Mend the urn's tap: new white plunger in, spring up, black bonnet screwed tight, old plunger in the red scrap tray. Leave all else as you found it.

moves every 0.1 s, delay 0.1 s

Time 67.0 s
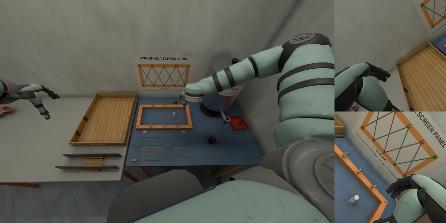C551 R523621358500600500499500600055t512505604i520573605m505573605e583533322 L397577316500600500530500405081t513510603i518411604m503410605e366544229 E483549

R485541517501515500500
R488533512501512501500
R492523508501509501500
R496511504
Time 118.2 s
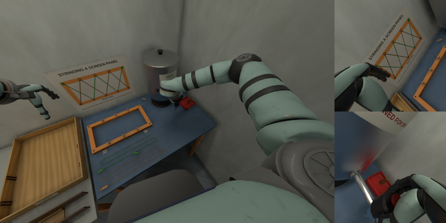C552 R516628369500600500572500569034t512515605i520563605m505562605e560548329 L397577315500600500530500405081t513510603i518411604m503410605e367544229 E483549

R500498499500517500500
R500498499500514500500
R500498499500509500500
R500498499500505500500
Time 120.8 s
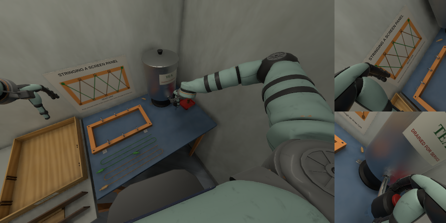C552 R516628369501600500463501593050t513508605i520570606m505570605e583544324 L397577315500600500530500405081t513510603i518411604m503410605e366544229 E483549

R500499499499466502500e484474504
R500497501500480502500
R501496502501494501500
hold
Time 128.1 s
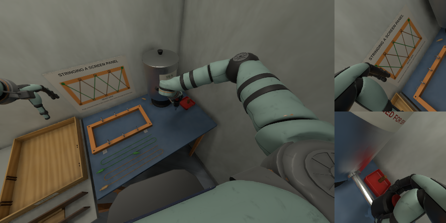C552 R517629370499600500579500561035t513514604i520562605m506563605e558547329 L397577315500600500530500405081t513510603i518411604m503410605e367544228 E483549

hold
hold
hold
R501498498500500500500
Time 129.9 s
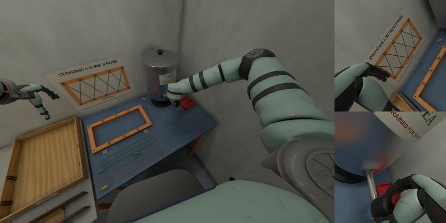C552 R516628370501600500513500599049t513509605i520570606m506570605e574542327 L397577316500600500530500405081t513510603i518411604m503410605e367544229 E483549

R502498499500447501500
R502499499500452502500
R501499499499459501500
R501498499499466501500
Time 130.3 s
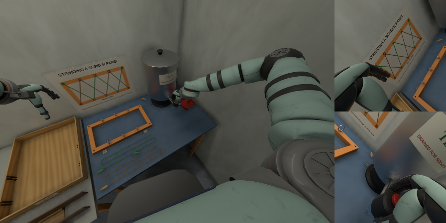C552 R516629369501600500441501581049t513509605i520570606m506570605e582539324 L397577316500600500530500405081t513510603i518411604m503410605e366544229 E483549

R500497501500481502500
R500496502501494501500
hold
hold
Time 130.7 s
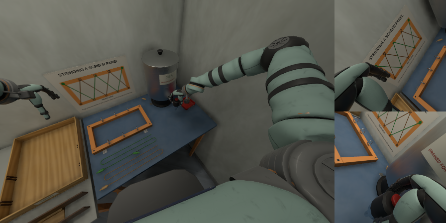C552 R516628369500600500423500564049t513509605i520570606m506570605e578534324 L397577316500600500530500405081t513510603i518411604m503410605e367544229 E483549

hold
Rt500501500m500499500
Rt500506500i500495500m500495500
R500499499500501500500
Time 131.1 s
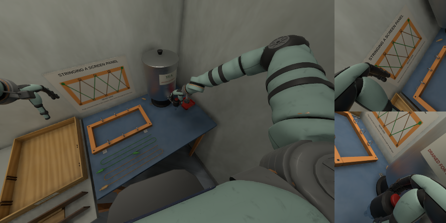C552 R516628370500600500423500564046t513510605i520569606m506568605e578534324 L397577315500600500530500405081t513510603i518411604m503410605e366544229 E483549

Ri500495500m500495500
R501499498t500499500i500495500m500495500
Rt500499500i500494500m500495500
R500499498500502500500t500501500i500499500m500499500
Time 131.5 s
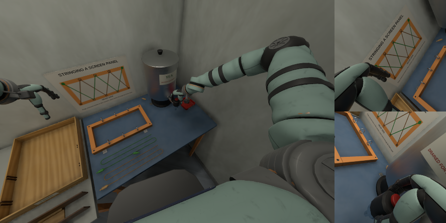C552 R516628370500600500424500564039t513512605i520564606m506564606e578534324 L397577315500600500530500405081t513510603i518411604m503410605e367544229 E483549

R501500497499515500500t501514498i499494499m499493498
R502500498500530500500t502528493i499488497m499488496
R502498500501539500500t504534488i498483495m499482493
R502498500501547500500t503532489i498483495
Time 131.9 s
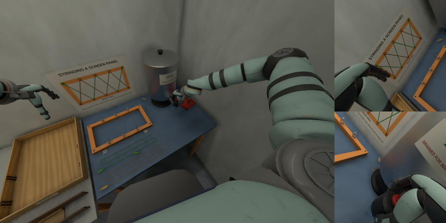C552 R516628369500600499454501589035t513516604i520563605m505564605e583543323 L397577315500600500530500405081t513510603i518411604m503410605e367544229 E483549

R501498500501548500500t502533488i498481495m499480493
R501498499501538500500
R501498499501528500500
R502498499500524500500
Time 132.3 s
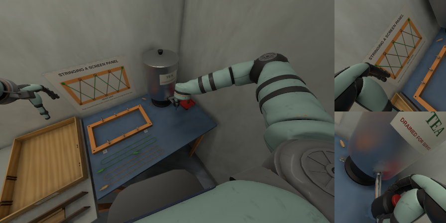C552 R516628369500600500512500599034t509516604i522561605m505563605e576545326 L397577315500600500530500405081t513510603i518411604m503410605e367544229 E483549

R503498499500523500500t508534488
R503498498500523499500
R502498499500492500500t511534488
hold
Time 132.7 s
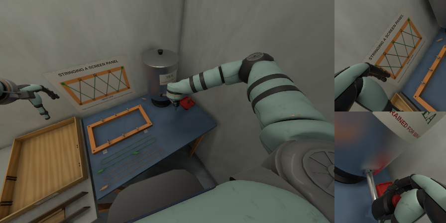C552 R516628369500600500527500596034t509515604i522560605m504563605e572546327 L397577315500600500530500405081t513510603i518411604m503410605e367544228 E483549

hold
hold
hold
R500498498500507500500
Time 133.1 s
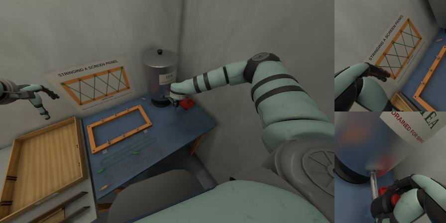C552 R516628370499600500522500598034t512515605i522561605m504562605e573546327 L397577315500600500530500405081t513510603i518411604m503410605e367544229 E483549

R500498498500512500500
R501498498500509500500
Rt510535487i496482494
hold
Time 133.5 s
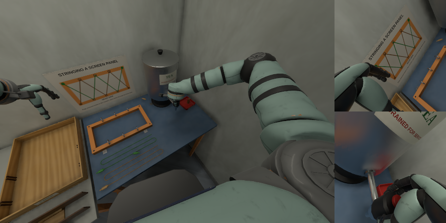C552 R516628369499600500533500594033t509516604i522560605m504563605e570546327 L397577315500600500530500405081t513510603i518411604m503410605e367544228 E483549

hold
Rt506518496i497491498m500490497
R501498499t499500500i500500501m500499500
Rt500499500i500501500m500501500
R502497498t501499500i500501500m500501500
R502488498t501499500i500502500m500501500
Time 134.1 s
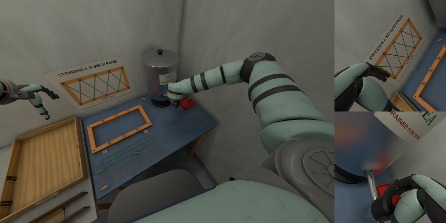C552 R516628370499600500533500594038t508513604i523562606m505565606e570546328 L397577315500600500530500405081t513510603i518411604m503410605e367544228 E483549

R501476499t501498500i500502500m500502500
R501467497t502492499i499507499m500507499
R502463494t503488499i498512499m500512499
R504462486t503485500i498516500m500516500
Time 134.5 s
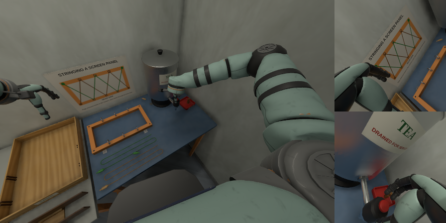C552 R516617369499600500533500594047t510509604i522568605m505570605e572540327 L397577315500600500530500405081t513510603i518411604m503410605e367544229 E483549

R506463478t502485500i498517500m501517500
R506466474t501487499i499514499m501513500
R506469474t501492499
R506475478
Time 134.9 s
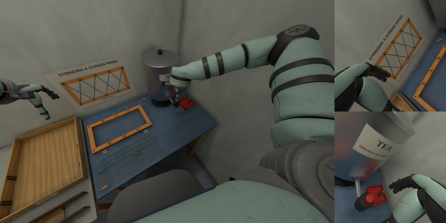C552 R519600358499600501534500594081t512490603i520589604m506589606e579526322 L397577316500600500530500405081t513510603i518411604m503410605e367544229 E483549

R504482484
R502490491
R501496497
hold
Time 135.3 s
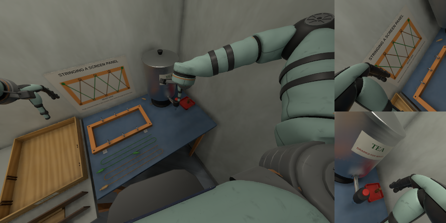C551 R519596354499600500534500594081t513489603i520589604m506590605e580523321 L397577316500600500530500405081t513510603i518411604m503410605e367544229 E483549

hold
hold
hold
hold
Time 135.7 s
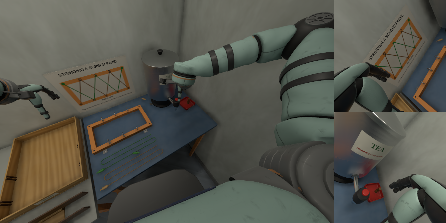C552 R520596354499600500534500594081t513489603i520589604m506590605e581523321 L397577316500600500530500405081t513510603i518411604m503410605e367544229 E483549

hold
hold
hold
hold
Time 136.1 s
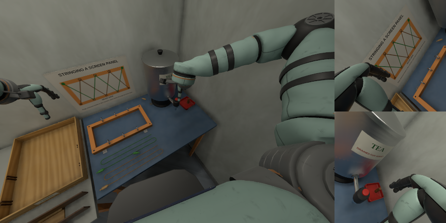C552 R519596354499600500534500594081t513489603i520589604m506590605e581523321 L397577316500600500530500405081t513510603i518411604m503410605e367544229 E483549

done
